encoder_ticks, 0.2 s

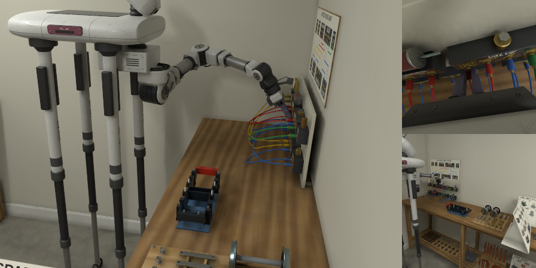R joints -72 107 88 112 100 59 -48, 810 111 198, 59 0 -80, 0 -100 0, 12. Torso joints 688. Base. Camera 670 -1492 717, -14 92 -37, 99 16 4
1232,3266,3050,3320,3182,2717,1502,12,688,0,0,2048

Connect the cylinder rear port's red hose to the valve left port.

1245,3261,3057,3304,3197,2707,1503,0,688,0,0,2048
